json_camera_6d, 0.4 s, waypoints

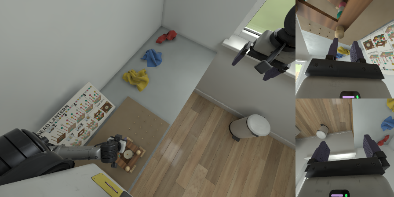R 345 -105 412, 0 38 93, -83 -52 21, 94. L -156 243 728, 9 3 100, -97 -23 9, 36. Base. Camera 1789, 0 -38 -92
{"right": {"position": [0.345, -0.105, 0.412], "rotation": [-0.564, 0.764, -0.313, -0.826, -0.522, 0.215], "gripper": 0.094}, "left": {"position": [-0.156, 0.243, 0.728], "rotation": [-0.234, 0.972, -0.011, -0.968, -0.232, 0.093], "gripper": 0.036}, "base": [0.000, 0.000, 0.000]}

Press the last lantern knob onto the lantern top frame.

{"right": {"position": [0.345, -0.105, 0.412], "rotation": [-0.564, 0.764, -0.313, -0.826, -0.522, 0.215], "gripper": 0.094}, "left": {"position": [-0.207, 0.176, 0.756], "rotation": [-0.233, 0.972, -0.007, -0.968, -0.231, 0.097], "gripper": 0.087}, "base": [0.000, 0.000, 0.000]}
